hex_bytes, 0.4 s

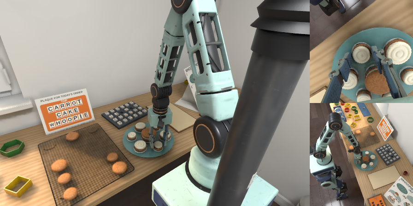R 34 599 655, 0 100 1, -96 0 -28, 49. Base. Camera 647, 2 50 86, 100 -3 0

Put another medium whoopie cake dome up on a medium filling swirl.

7FF809771800800800A4B800800800
